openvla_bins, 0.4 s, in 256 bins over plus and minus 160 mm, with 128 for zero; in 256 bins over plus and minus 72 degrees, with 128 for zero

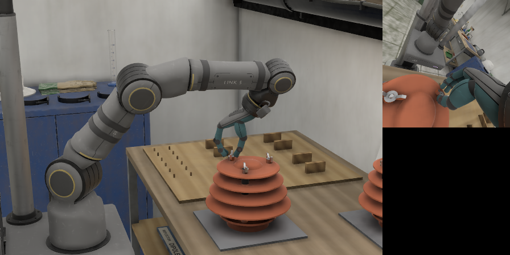R 94 59 1408, 1 96 28, -92 -10 39, 15, tips 13 27 103, 20 53 104, 5 55 104. Base. Camera 628, -1 -96 -28

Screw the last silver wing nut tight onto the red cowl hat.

128 131 129 128 128 128 51 128 129 129 128 128 128 128 128 128 128 128 128
